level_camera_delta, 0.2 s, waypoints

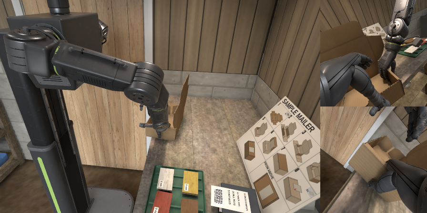R 11 603 785, 1 100 6, 16 -6 99, 4, tips 15 38 103, 19 56 107, 2 54 107, -12 53 104, -21 56 92. L -38 492 866, 9 89 -45, -89 28 37, 81, tips 13 17 100, 18 -94 102, 3 -90 104, -10 -89 102, -24 -86 87. Base. Camera 1440, 1 48 88, 100 -2 0

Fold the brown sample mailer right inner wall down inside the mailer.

R500501500499500500496t500514493i499492498m501496499r501495499l503501500 L488499472529495488500t500495503i500505503m500503501r500506500l500501501 B500500500
